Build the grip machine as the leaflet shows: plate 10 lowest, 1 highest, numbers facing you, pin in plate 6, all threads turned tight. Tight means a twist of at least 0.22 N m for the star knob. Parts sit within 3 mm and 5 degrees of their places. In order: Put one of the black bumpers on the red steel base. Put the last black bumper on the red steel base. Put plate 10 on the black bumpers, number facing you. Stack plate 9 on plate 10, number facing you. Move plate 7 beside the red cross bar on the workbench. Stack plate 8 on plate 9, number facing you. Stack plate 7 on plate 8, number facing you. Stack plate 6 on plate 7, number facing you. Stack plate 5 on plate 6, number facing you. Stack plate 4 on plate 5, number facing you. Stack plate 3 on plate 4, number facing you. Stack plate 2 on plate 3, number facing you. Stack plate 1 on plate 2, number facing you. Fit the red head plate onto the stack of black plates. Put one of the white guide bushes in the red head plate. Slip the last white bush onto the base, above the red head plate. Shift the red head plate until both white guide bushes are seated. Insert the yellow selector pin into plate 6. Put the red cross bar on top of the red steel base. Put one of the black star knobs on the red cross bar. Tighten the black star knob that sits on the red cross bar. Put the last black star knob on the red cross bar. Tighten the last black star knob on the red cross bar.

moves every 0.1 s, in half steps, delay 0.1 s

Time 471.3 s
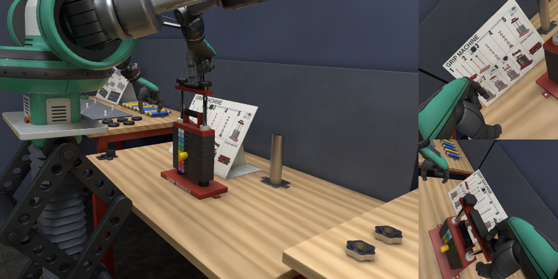C515 R492527535499600501532500595032t515515624i518580626m506543574r490540566l478539560e515471431 L443564605500600500412499452037t515489625i515418625m507456574r490459566l479461560e341491585

Ri498497500
Ri498494500
Ri498493500
Ri498491499
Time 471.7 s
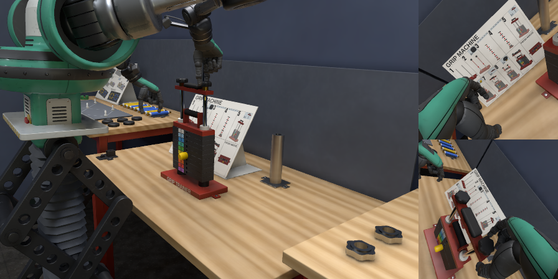C515 R496527534500600501533499595035t515515624i515585626m506543574r490540566l478539560e515471430 L443564605499600500412499452037t515489625i515418625m507456574r490459566l479461560e341491585

R502502494i499490499
R506502492i500489499
R511502489i501488500
R513502487i501487500
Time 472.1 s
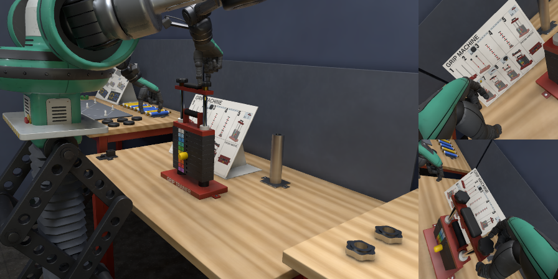C515 R496527535500600501533499594034t515515624i514584625m506543574r490540566l478539560e515472429 L443564605499600500412499452037t515489625i515418625m507456574r490459566l479461560e341491585

R511502487i501487500
R509502487i502487499
R505502486i502487499
R503502484
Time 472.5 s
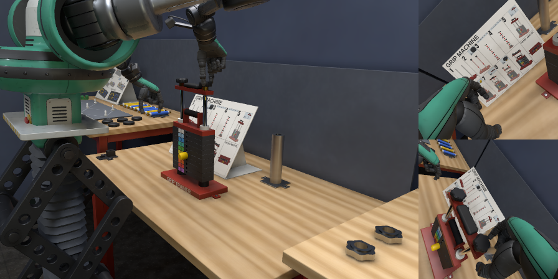C515 R499527533500600501533499594032t515515624i514580625m506543574r490540566l478539560e515472427 L443564605499600500412499452037t515489625i515418625m507456574r490459566l479461560e341491585

R501502482i502488499
R499502482
R499502482
R497502484i503490499
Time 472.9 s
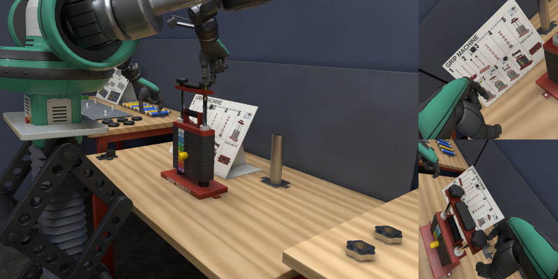C515 R500527531500600501534499594030t515515624i514577625m506543574r490540566l478539560e515473425 L443564605499600500412499452037t515489625i515418625m507456574r490459566l479461560e341491585

R493502484i503492499
R491502484i502495500
R491502486i502497500
R491502486i502499500
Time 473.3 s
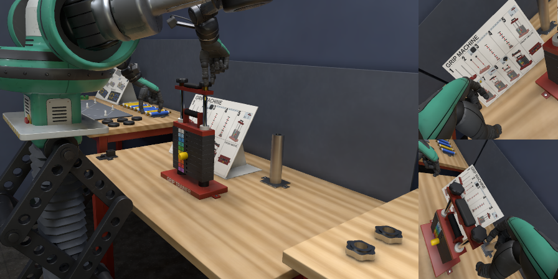C515 R500527528500600501534499594028t515515624i515572625m506543574r490540566l478539560e515473422 L443564605499600500412499452037t515489625i515418625m507456574r490459566l479461560e341491585

R489504487i501501500
R487502489i501502501
R486502493i501503501
R486502493i501503501
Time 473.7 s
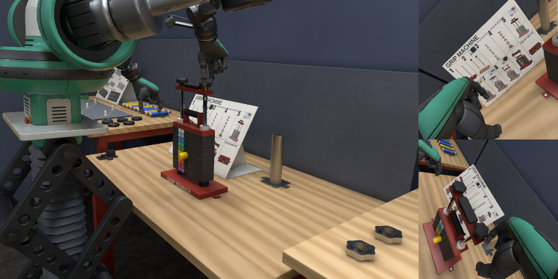C515 R499527526500600501534499594029t515515624i516574625m506543574r490540566l478539560e515473420 L443564605499600500412499452037t515489625i515418625m507456574r490459566l479461560e341491585

R484502493i501503500
R482502495i501504500
R482502499
R482502501i501505500
